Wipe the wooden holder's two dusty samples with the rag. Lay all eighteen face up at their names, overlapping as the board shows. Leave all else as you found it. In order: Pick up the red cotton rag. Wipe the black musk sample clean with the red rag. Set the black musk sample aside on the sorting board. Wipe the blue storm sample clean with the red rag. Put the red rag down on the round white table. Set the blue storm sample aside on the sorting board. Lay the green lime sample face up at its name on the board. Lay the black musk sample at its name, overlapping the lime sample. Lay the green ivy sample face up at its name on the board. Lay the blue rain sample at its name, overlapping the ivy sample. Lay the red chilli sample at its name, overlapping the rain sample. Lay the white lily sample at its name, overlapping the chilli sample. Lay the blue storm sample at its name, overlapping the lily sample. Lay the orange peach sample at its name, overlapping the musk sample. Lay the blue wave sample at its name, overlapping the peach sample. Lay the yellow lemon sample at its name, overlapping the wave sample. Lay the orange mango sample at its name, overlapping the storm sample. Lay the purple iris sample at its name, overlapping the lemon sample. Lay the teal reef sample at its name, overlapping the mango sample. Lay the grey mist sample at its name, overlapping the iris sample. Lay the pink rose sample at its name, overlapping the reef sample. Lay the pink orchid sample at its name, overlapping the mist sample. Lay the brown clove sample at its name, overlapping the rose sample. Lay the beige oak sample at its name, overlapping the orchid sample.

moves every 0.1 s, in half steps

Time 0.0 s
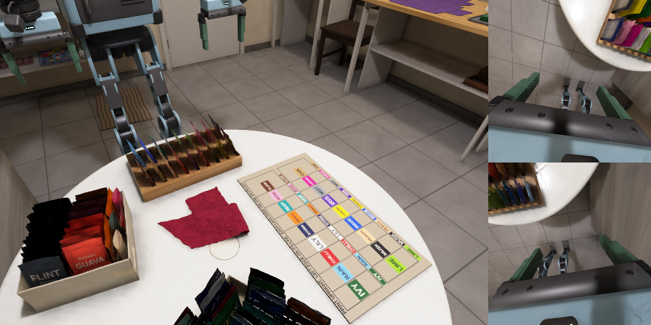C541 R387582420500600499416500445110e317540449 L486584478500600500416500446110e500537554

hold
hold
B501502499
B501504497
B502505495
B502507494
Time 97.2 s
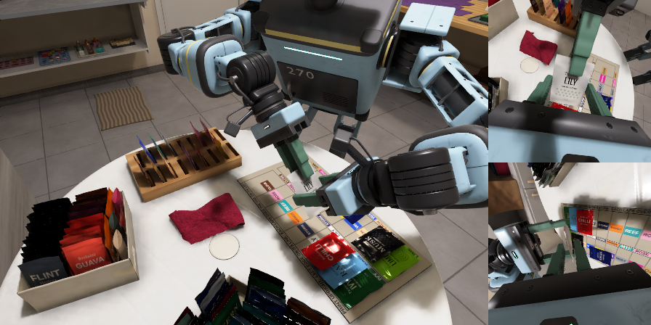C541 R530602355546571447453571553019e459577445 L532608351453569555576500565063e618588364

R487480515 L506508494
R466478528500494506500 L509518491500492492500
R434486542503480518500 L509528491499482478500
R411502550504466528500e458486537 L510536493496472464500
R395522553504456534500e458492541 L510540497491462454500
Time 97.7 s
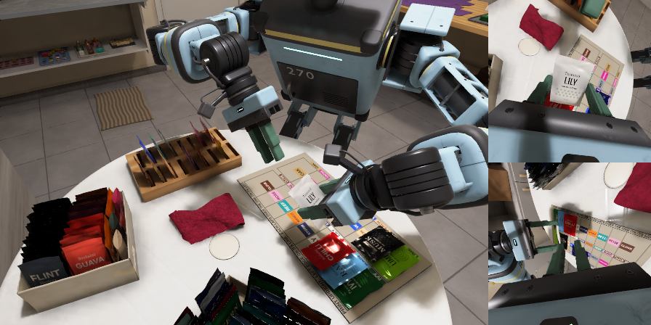C541 R514600365543578456434561544019e451574452 L534615349460579546563487576063e620588364

R389532553506450534500e464500536 L510542499489452451500
R387534553508446534500e470502534 L508540500487448451500
R387536553508444532500e476502528 L510542499487446453500
R387532551510442527500e481500523 L510538499483444457500
R385534553511442523500e485502517 L510540499480442461500
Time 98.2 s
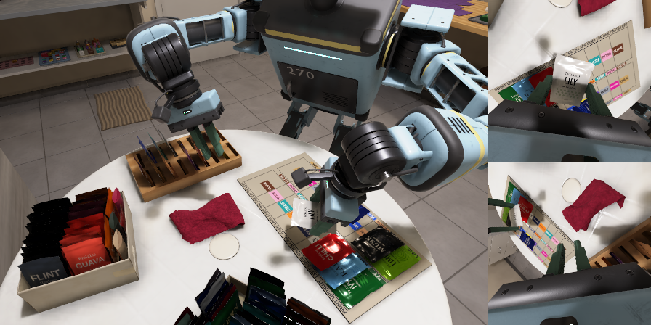C541 R482609379535592482407536504019e443575461 L537626349482597519509483598063e619583364

R387532553511440521500e487500519 L508538500478442465500
R389530553511440517500e491500513 L510536497476442469500
R389528551513442513500e495498508 L510534497472444474500
R405528544513448509500 L508528500475452480500
R426520533510458507500 L506522500479462485500
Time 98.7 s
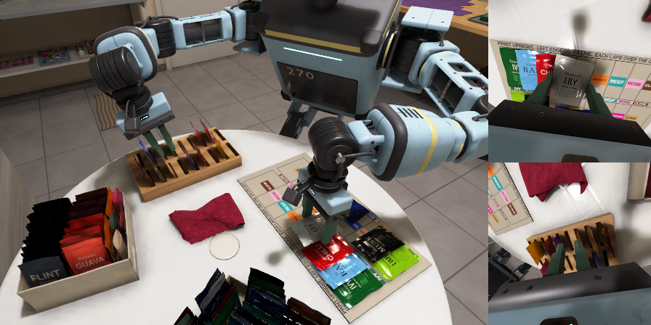C541 R453616392525596508413526459019e441575464 L539635349504600492459509591063e614581364

R451514523508472505500 L504514500485474491500e484492501
R477506509504486502500 L502506500494488496500
R490502503 L502502500498496498500
R498502500
R500502500500500502500 L500500500
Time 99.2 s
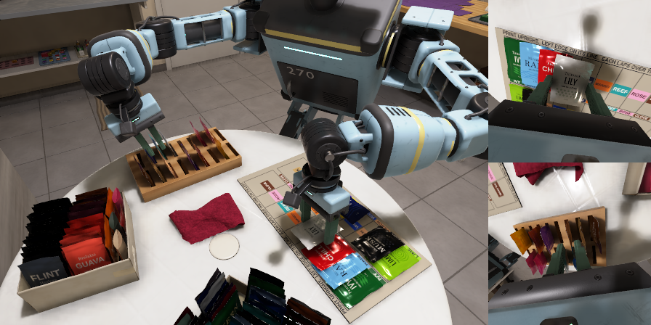C541 R448618394523596513417526451019e441575463 L540637349508599487452515586063e612580364

hold
hold
hold
L498510502500500502500
L496520504
L498526502
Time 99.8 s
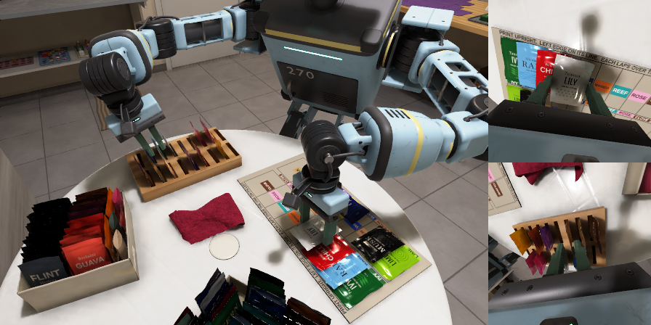C541 R448618394522597513417526451019e441575463 L539639349507599487451515586063e612581364

L500524500
L502516498
L502508498500500500510
L500504500500500500509
L500502500
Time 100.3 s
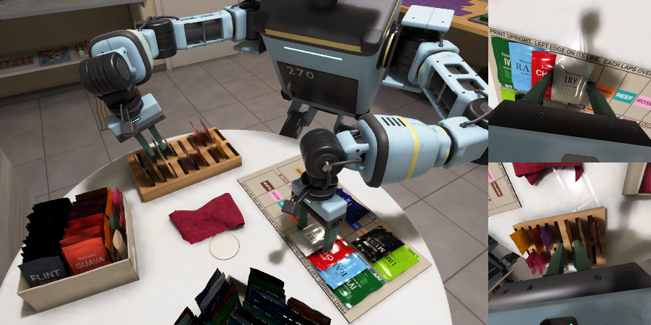C541 R448618394522597513417526451019e441575463 L539643349507599488451514586073e612583364

hold
L500498500
L502488502502502500500
L504476504502508500504
L515474515504528500500
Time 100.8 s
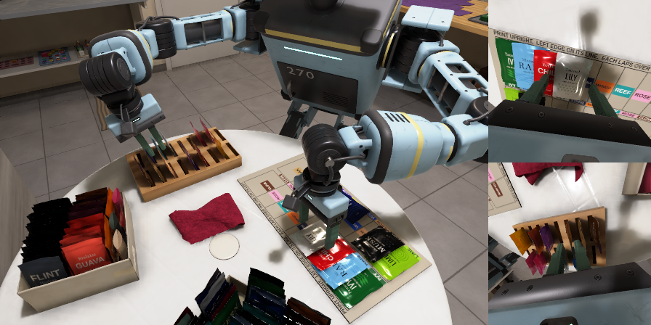C541 R448618394522597513417526451019e441575463 L540639350507599488456513589076e613582364

L528478528508548498500
L536484534508560498500e540488500
L538490538510568497500e544490501
L541494542510570497500e546496503
L541494542510570497500e548496505
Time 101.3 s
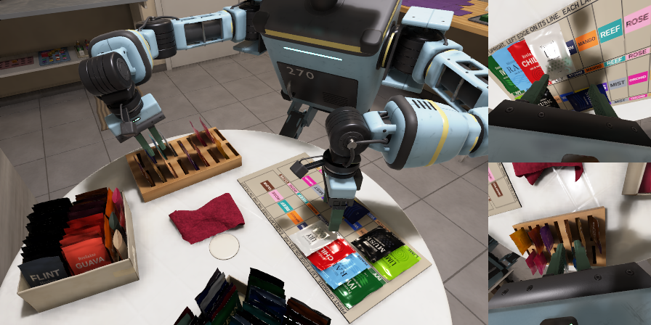C541 R448618394522597513417526451019e441575463 L550636360503600493516506599076e624579364

L541494540510570499500e542498505
L538494538508570500500e547498507
R500500500 L539496540508568500500e541500508
L536494536506564502500e541498510
L530496528506550502500
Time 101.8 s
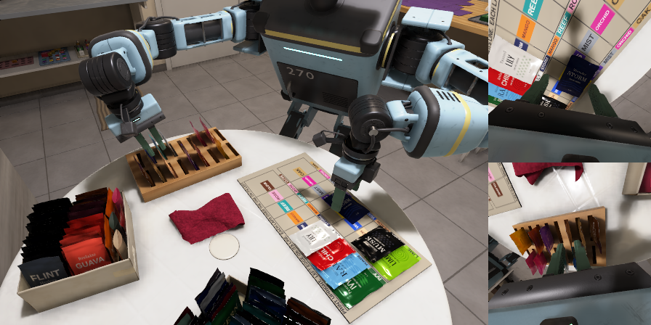C541 R448618394522597513417526451019e441575463 L560634370501600498571501570076e636579366

L519496521504536502500
L511500513502522500500
hold
L502500500502502500500
L500500500
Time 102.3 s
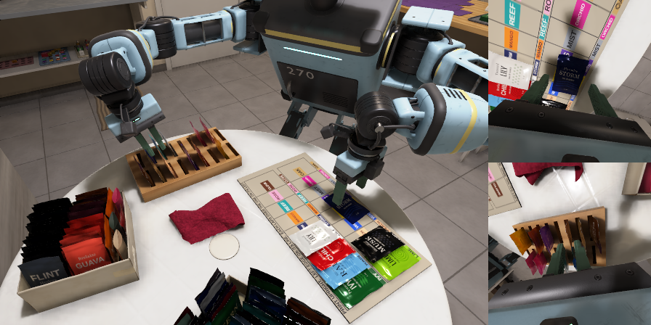C541 R448618394522597513417526451019e441575463 L563634373500600500580500560076e640579367

hold
hold
hold
L502516496498502500496
L504530494498504498500
L502538496
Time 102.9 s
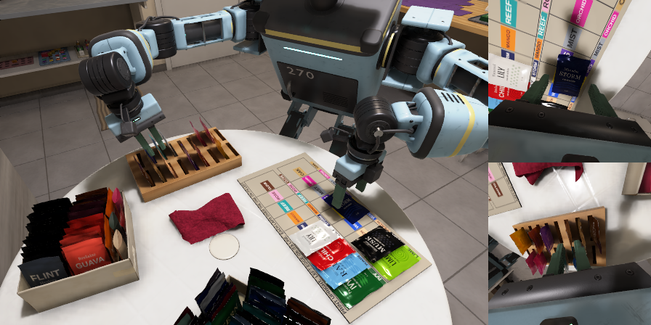C541 R448618394522597513417526451019e441575463 L563637372501600500581500559076e640581367

L500538498
L500530498
L500518500
hold
L502502500
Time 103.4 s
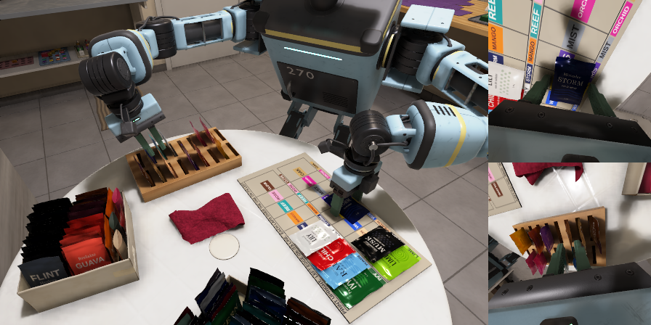C541 R448618394522597513417526451019e441575463 L563644372501600500581499558072e639584367

L502500500500500500488
L500500500
hold
hold
hold
L498486498500498500500
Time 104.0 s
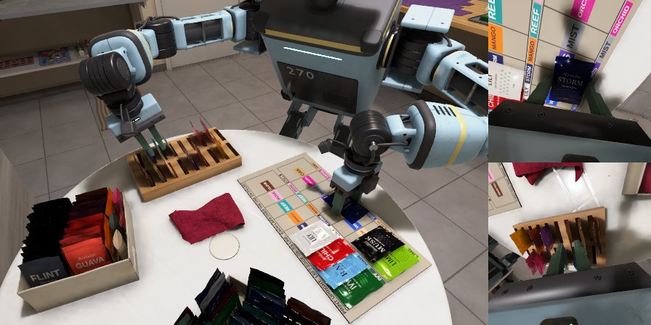C541 R448618394522597513417526451019e441575463 L563644372501600500581499558063e639584367

L494474496500492500500
L483470491498476500500e482480495
L469474486494456498500
L459484481494440498500
L452494477492432498500
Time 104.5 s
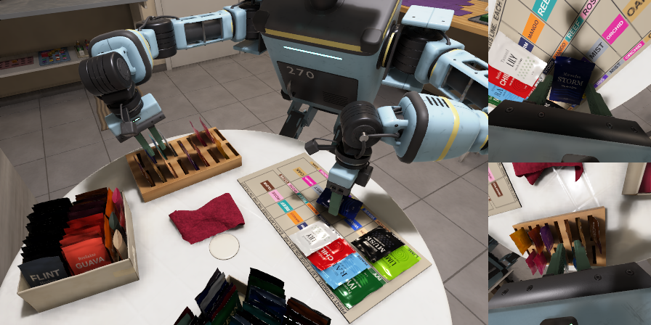C541 R448618394522597513417526451019e441575463 L557638369502600497559501580063e633580366

L450498475492428498500
L450498475490426501500e443496493
L450498475490428503500e446494495
L450496475490428503500e448496497
L452498477490430503500e448500499
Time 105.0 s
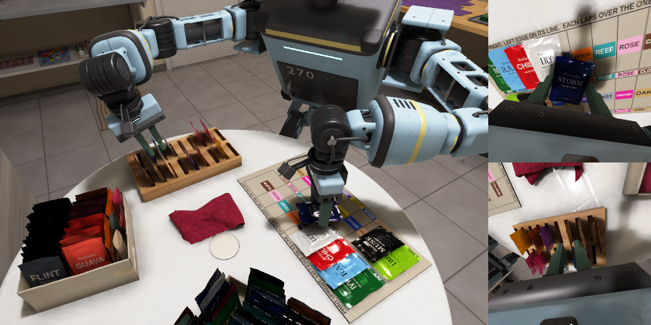C541 R448618394522597514417526451019e441575463 L542637361506599491487510599063e617580364

L455498479488434505500e450500501
L465498482490448503500
L475498488494462502500
L486500493496478502500
L494500496498492502500
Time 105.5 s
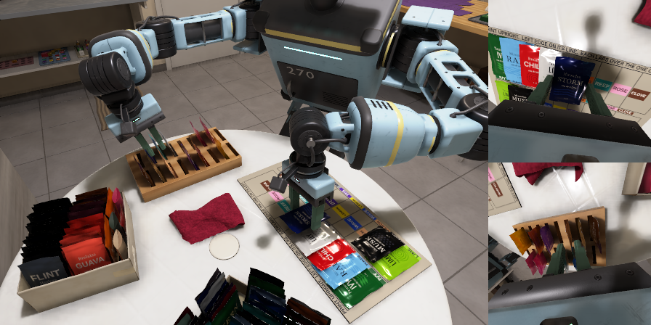C541 R448618394522597513417526451019e441575463 L535637357508599487452515587063e607580364

hold
hold
L500500500500500500500
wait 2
R502510502 L498512504
R506520502500502500500 L496524506502500500500
R506528504 L498528502
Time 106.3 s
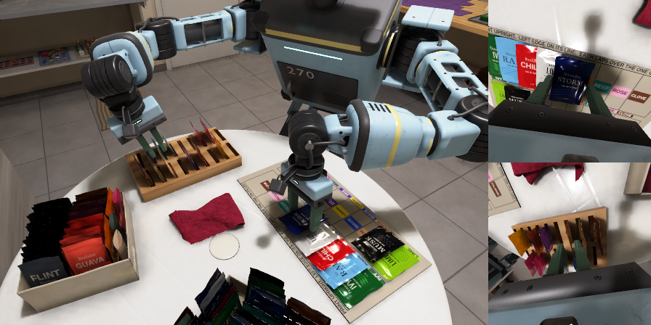C541 R449620394522597513416526452019e441576464 L534639358508599488451514586063e607582364

R506530504 L502524498
R508528504 L502518500
R506522504500500500487 L500510500500500500509
R502514502
hold
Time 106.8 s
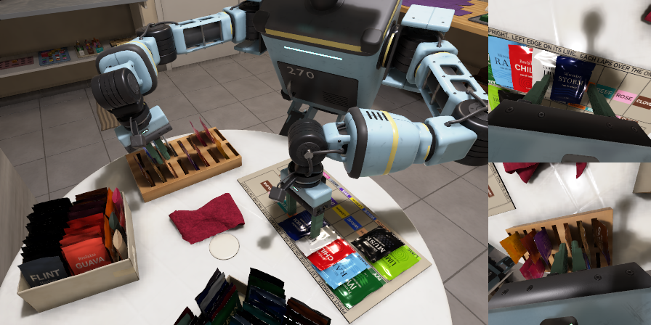C541 R451626395522597513416526452009e440580465 L534643357508599488451514586072e607584364

R500502500
R500498500 L500500500
R500482500496500506500 L500486500502504500500
R498456498493500514500 L500468498504510504504
R498420498487500523500e491448517 L500450494515528511500
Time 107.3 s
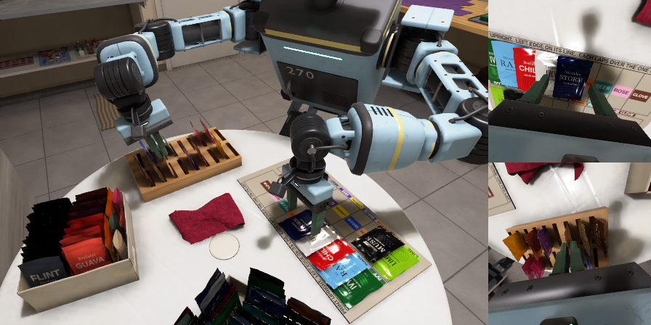C541 R450622395517598511415520451005e439577466 L534639357506599490454512588076e608582364

R500398496484500529500 L501442488525546518500e534480496
R507398492482506529500 L503438484530558526500
R523414485481514521500 L503440484528562530500
R554448469480528503500 L503442484526564534500
R585482455479540485500 L501440482522564539500
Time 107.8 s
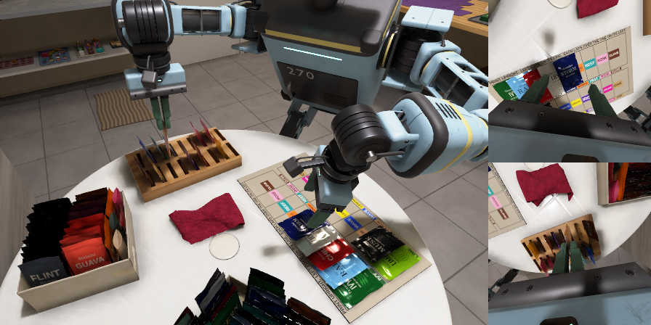C541 R459598390499600490407496465005e439564468 L535621353481596521513482597076e618581364

R603500446480548473500e516510473 L501440482519562545500
R609506443482552469500e518510473 L503440482515560547500
R611508443484554465500 L503438482511556551500
R611506443486552463500 L501440484509552552500
R609508445488550461500 L503454486507540544500
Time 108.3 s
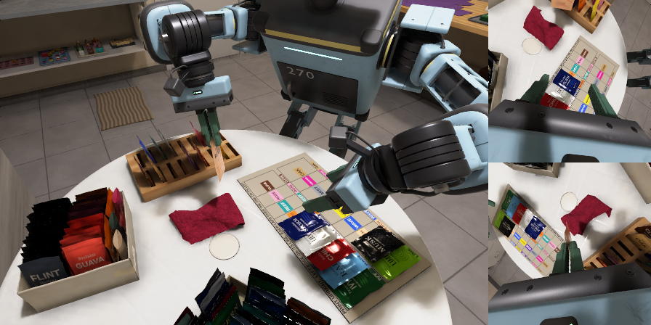C541 R489600375520593470404525511005e445569459 L536605348458577548567491573076e620583364

R611506443489550459500e526524468 L501464490504528534500
R611506443491548456500e530524466 L502478494501516520500
R609504445493546454500e532528466 L500490498501508510500
R605504447497544454500e536532466
R597502450499540456500e538532468 L500500500
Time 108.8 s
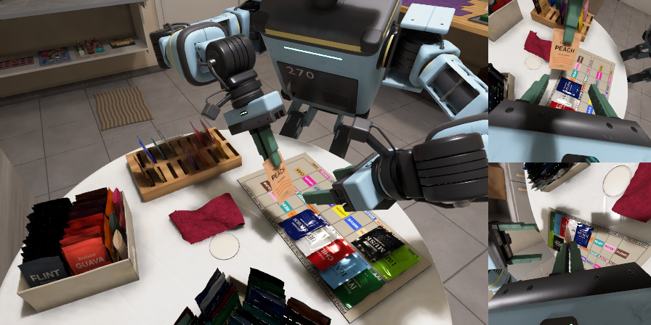C541 R519601360540579453435561545005e454576450 L536601347454570554576500565076e619584364

R578504459500530464500e532526474
R556504470498522472500e523522483
R531502482499512484500e513512489
R514500493500504492500
R502500498500502498500
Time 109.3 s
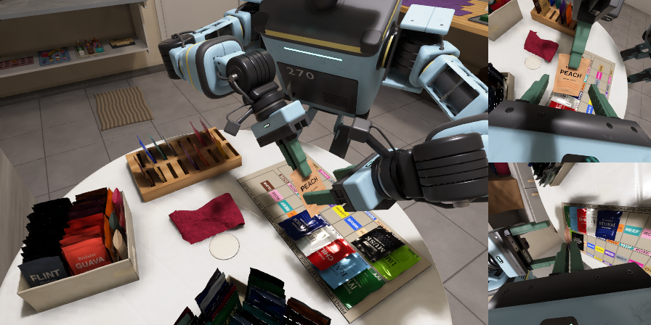C541 R530601355547571447454571553005e460580445 L536601347454571554576500565076e619585364

hold
hold
L495512508500500502500e508502502
L487524517
L485528519
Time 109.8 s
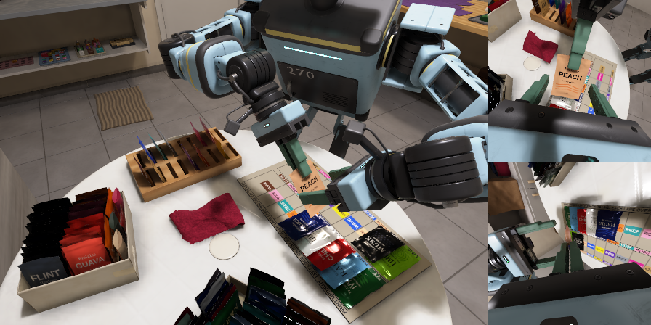C541 R530601355546571446454571554005e460580445 L534604349453570554576500565076e620585364

L485524519
L489516513
L492508506
hold
L500502502
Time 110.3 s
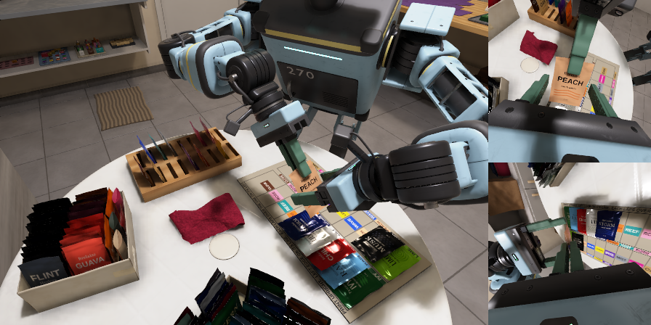C541 R530601355546571447454571554005e460580445 L532607352453570554576500565076e619588364

L500500500500500500484
L500500500
hold
hold
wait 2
R500500500500500500514
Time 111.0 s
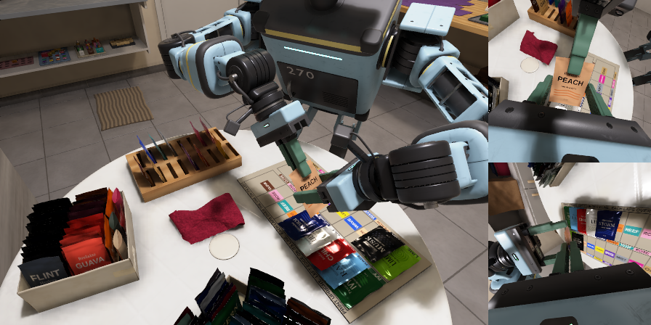C541 R530601355546571447454571554005e460580445 L532607352453570554576500566063e619588364

hold
hold
hold
R496494504 L502504498
R489482515 L506508494
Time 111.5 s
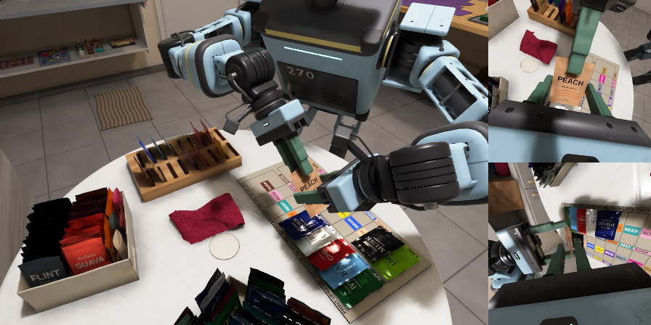C541 R529600355546571447454571554019e460580445 L532608352453570554576500565063e620588364

R468476528500494504500 L515518491500494492500
R442480542501486512500 L526528492499484480500
R419496551501476520500 L536536498496472466500
R403514556504468528500 L544542501493460454500
R397524556504462530500e455494547 L548542505491452450500e542478503
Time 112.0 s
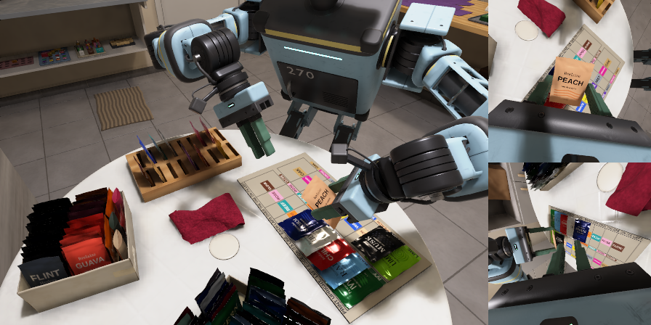C541 R509599368543579456433560543019e449578454 L541617351463584540554484583063e626587365

R393528557506460528500e459494547 L552542505489448451500e540476504
R393528555506460526500e465498542 L550540505487446455500
R393526555505458524500 L550542505483444459500
R395524555507456524500 L550540505480444461500
R395526557507456522500 L552538503478442463500
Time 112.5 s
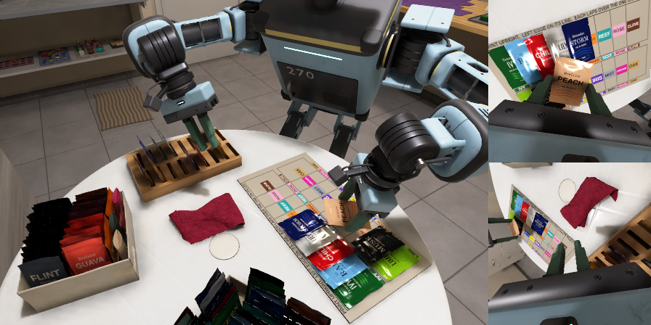C541 R482606381537589474411542517019e439578466 L554627352484598515504485599063e636583366

R395526557509456519500 L550536503476442469500
R391526557509454517500e482494531 L548536503474442474500
R393524555509454515500e486490525 L542532503477450479500
R395524555511454513500e489492521 L532522504481462485500
R397524554511454511500 L520514503487476491500
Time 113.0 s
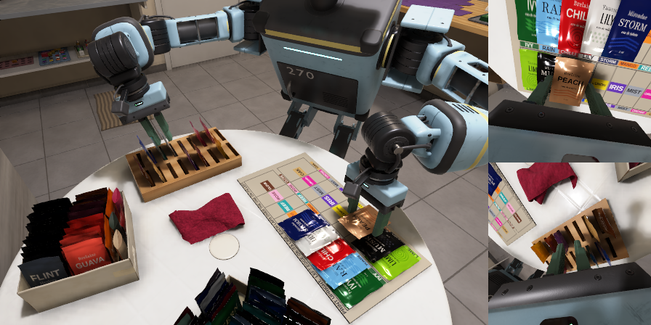C541 R453613397529596497406528479019e434577474 L566636353505599490456511589063e640583368

R399522552511456509500 L510508501494488496500
R413518545510462507500 L504502500498494498500
R434514534508470505500
R457510523504480504500
R479506511502490502500
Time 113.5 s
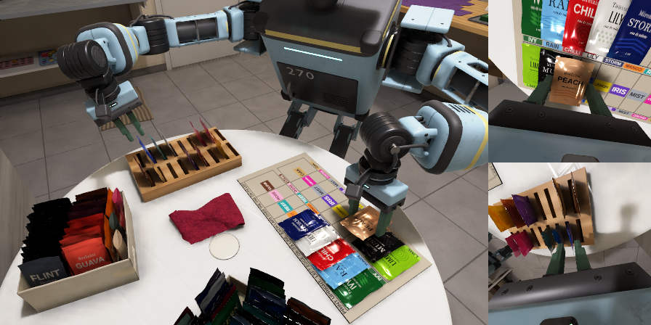C541 R432617408522597512416525452019e433577476 L567637353508599488451514586063e640583368

R492502502502496502500
hold
R502500500500500500500
R500500500
hold
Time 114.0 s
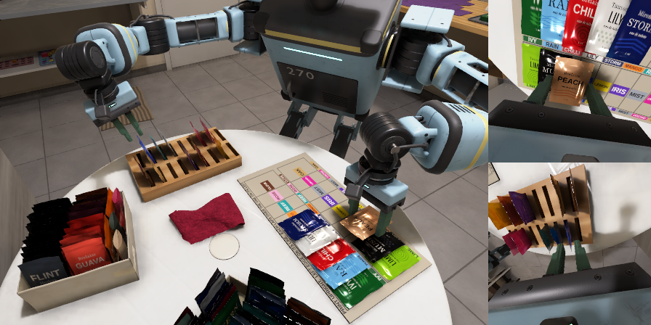C541 R431617408522597513416526452019e434577475 L567636353508599488451514586063e640583367

hold
hold
R506512502 L498512502
R510524503 L498524504500502500500
R508532505500500498500 L500526502e498502500
R508532505 L502522500
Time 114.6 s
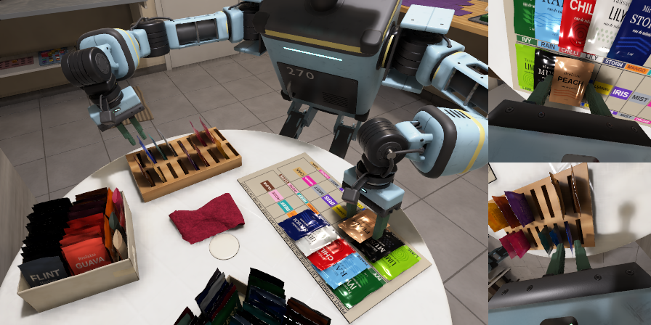C541 R433621408522597513416526452019e433580477 L567640354508599488452514586063e640584368

R508530505 L500516498
R506522502500500500487 L502510498500500500510
R502514502 L500504498500500500509
hold
hold
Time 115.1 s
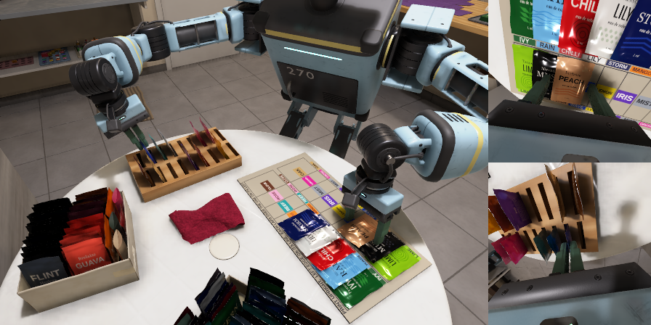C541 R434626409523597513416526452005e432582478 L567643353507599488452514586072e640585368

R500498500500500502500 L498500502
R498478500496500508500e496484506 L496486502502502502500
R498450498491500515500e493470514 L492468500504510504504
R498416498486500525500e491456519 L478450495515528511500
R500394496482500531500e493444518 L461442492525548518500
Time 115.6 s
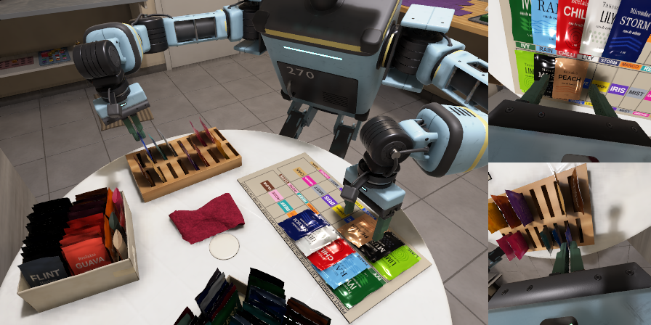C541 R434616409511599507414513450005e431577481 L565636353503600493461508592076e640582368

R511396487482506527500e499448512 L453440491530558524500
R531416478481514519500e504458500 L449440491528562530500
R564452460482526501500 L447440489524564535500
R595480444481538485500 L447438489523564541500
R608502437483544477500 L449442491519562545500
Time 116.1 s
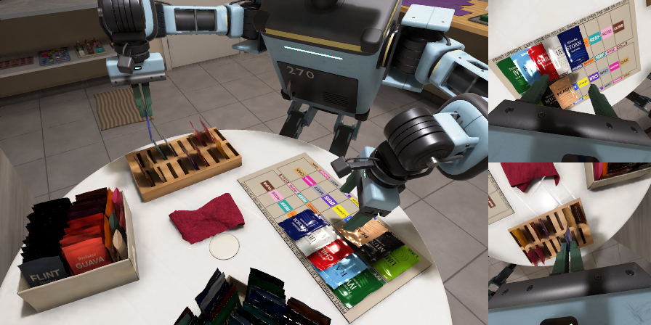C541 R447597401501599488405497468005e433568479 L551619350478595524520481596076e634581366

R612502437484544473500e518514461 L449440489515560547500
R614502437484544471500e521508457 L449438489511556549500
R612502437486544469500 L451442491509550550500
R610502437488544467500 L461452492507540544500
R612506435490544467500 L472464494504530536500
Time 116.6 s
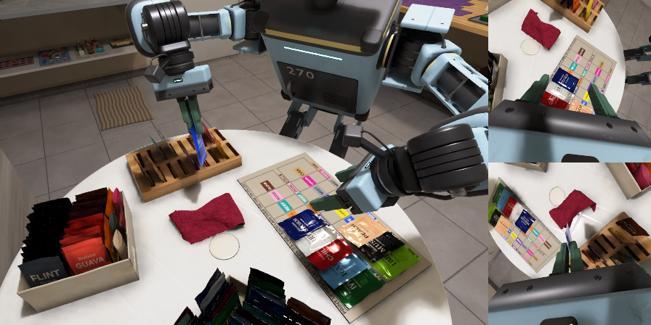C541 R478598383520594471403523508005e439572466 L538604348457576550570493571076e622583364

R612508435492542466500e535518450 L484478497501516522500
R612508437494540464500e537518452 L492492498499506510500
R610508437494540462500e539524454
R608508437496538460500e541528457 L500500500500500500500
R608508437498536460500e547528455
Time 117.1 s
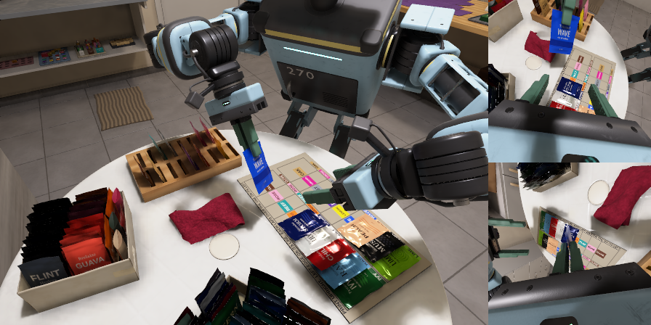C541 R509600366537582456426554539005e450578453 L536601347454571553576501565076e619584364

R603508442498534462500e549528457
R583508453500528468500e544526465
R558504464501520476500e533516476
R533502478499512486500
R513502491500504494500
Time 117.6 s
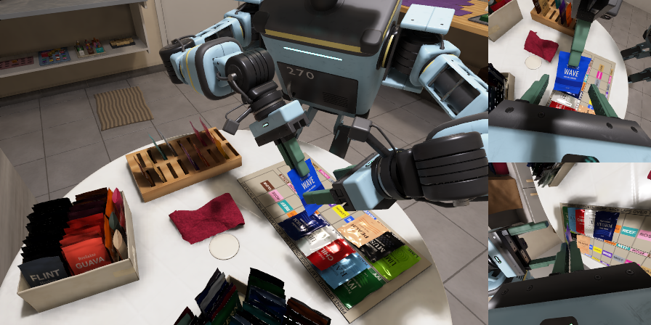C541 R530602355546571447453570553005e461584445 L536601347454571553576500565076e619584364

R504500498
hold
hold
hold
L495512510502500500500
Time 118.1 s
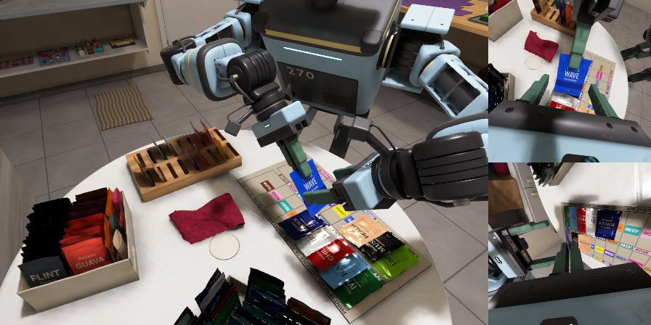C541 R530602355547571447453571553005e461584444 L536601347454571553576500565076e619584364

L489524521
L487528523502500502500
L487524519
L491516513
L492510506
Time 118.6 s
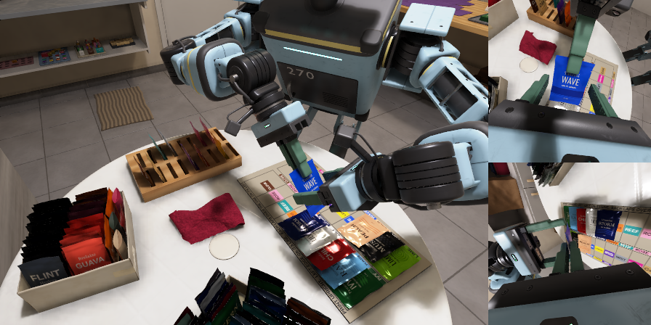C541 R530602355546571447453570553005e461584444 L533607352453570554576500565076e620588364

hold
hold
L500500500500500500484
hold
hold
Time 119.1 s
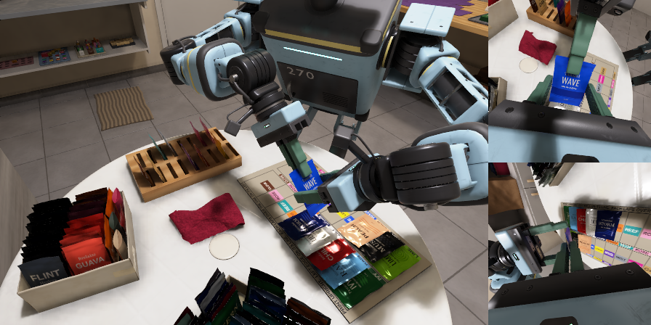C541 R530602355546571447453570553005e461584444 L532607352453570554576500565063e620589364

hold
hold
hold
R500500500500500500514
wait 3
R496494504 L502502498e504492500
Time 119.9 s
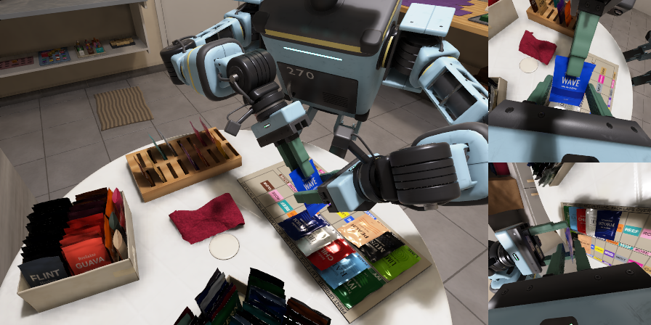C541 R530602355546571447453570553019e461584444 L532607352453570554576500565063e620589364

R489484513 L506508496
R474478530500494504500 L514516495500494492500
R457484551501484514500 L524530499499484478500
R444498566502470526500 L532536504496472464500
R439520576504456534500 L539540512493460454500
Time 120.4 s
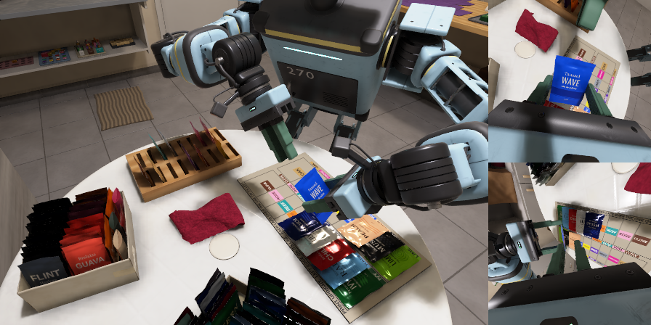C541 R521598365545576453440565547019e453581450 L537613352458577548567490574063e625587365

R435532582506448538500 L541542518491452450500
R431536584508444536500e460492541 L541542518489448451500
R431536582508442532500e464490538 L543542517485446455500
R431536582510440529500 L543540517483446459500
R433536584512438525500 L543538515482444461500
